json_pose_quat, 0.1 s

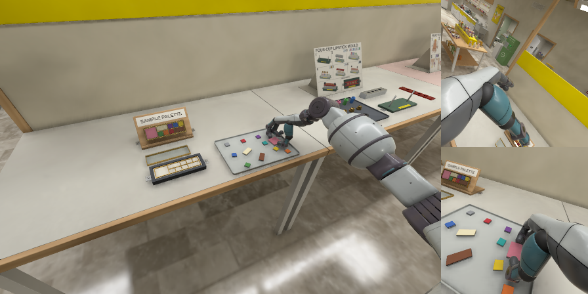R 757 -532 8, -4 35 -94, 99 10 0, 24, tips 24 27 133, 25 87 135, 8 55 93. L 620 100 581, 76 -48 -44, -53 -85 0, 119, tips 21 14 152, 30 -130 154, 6 -130 154. Head -23 40. Camera 210 -33 564, 70 -30 -64, -39 -92 0
{"right": {"position": [0.757, -0.532, 0.008], "rotation": [0.131, -0.660, -0.730, -0.118], "gripper": 0.024, "thumb": [0.024, 0.027, 0.133], "index": [0.025, 0.087, 0.135], "middle": [0.008, 0.055, 0.093]}, "left": {"position": [0.620, 0.100, 0.581], "rotation": [0.148, 0.814, -0.233, 0.511], "gripper": 0.119, "thumb": [0.021, 0.014, 0.152], "index": [0.030, -0.130, 0.154], "middle": [0.006, -0.130, 0.154]}, "head": [-0.397, 0.701]}

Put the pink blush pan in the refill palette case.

{"right": {"position": [0.758, -0.532, 0.007], "gripper": 0.008, "thumb": [0.025, 0.032, 0.132], "index": [0.026, 0.084, 0.134], "middle": [0.008, 0.054, 0.089]}, "left": {"position": [0.620, 0.100, 0.580], "thumb": [0.021, 0.013, 0.152]}}
